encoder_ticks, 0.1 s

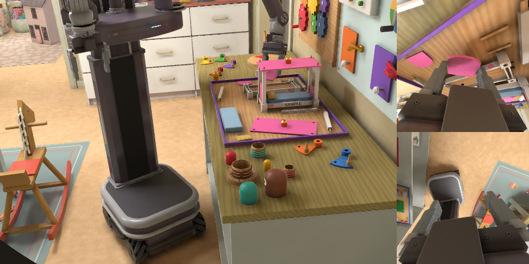R joints 15 12 24 126 0 18 -15, 323 -257 253, 0 0 -100, 0 -100 0, 94. L joints 64 65 21 68 26 42 24, 300 525 67, 17 -33 -93, 94 34 5, 62. Torso joints 778. Base. Camera 1629 -624 667, -77 44 -45, 53 85 -7
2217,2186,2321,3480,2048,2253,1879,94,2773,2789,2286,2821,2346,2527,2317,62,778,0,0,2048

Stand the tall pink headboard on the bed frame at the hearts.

2217,2186,2321,3480,2049,2253,1878,94,2707,2700,2326,2893,2308,2393,2290,56,778,0,0,2048
